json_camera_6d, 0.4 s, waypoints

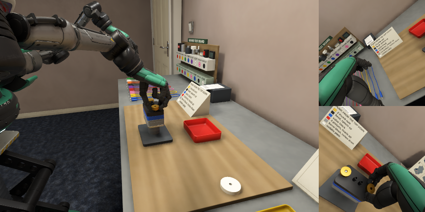R -14 0 575, 4 92 39, 95 -15 26, 18, tips 15 30 124, 24 62 125, 7 63 125, -10 43 56, -22 42 51. L -168 -231 820, 3 92 39, -98 11 -19, 96, tips 15 12 123, 21 -106 124, 4 -106 125, -12 -107 122, -28 -104 102. Camera 1165, -3 -92 -39
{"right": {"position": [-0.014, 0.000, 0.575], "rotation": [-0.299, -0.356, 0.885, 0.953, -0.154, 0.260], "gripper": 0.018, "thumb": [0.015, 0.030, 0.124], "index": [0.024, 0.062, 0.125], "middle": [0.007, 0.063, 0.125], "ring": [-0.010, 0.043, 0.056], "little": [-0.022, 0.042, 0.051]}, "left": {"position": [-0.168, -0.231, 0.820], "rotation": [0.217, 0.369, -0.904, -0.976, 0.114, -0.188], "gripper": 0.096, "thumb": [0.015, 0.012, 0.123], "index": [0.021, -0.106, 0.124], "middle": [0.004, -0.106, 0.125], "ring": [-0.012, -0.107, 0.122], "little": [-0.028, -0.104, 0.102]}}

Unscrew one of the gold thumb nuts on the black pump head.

{"right": {"position": [-0.013, -0.001, 0.576], "rotation": [-0.298, -0.356, 0.886, 0.954, -0.154, 0.259], "gripper": 0.020, "thumb": [0.015, 0.028, 0.124], "index": [0.024, 0.064, 0.125], "middle": [0.007, 0.065, 0.125], "ring": [-0.010, 0.042, 0.056], "little": [-0.022, 0.042, 0.051]}, "left": {"position": [-0.167, -0.231, 0.820], "rotation": [0.217, 0.370, -0.904, -0.976, 0.113, -0.187], "gripper": 0.096, "thumb": [0.015, 0.012, 0.123], "index": [0.021, -0.106, 0.124], "middle": [0.004, -0.106, 0.125], "ring": [-0.012, -0.107, 0.122], "little": [-0.028, -0.104, 0.102]}}
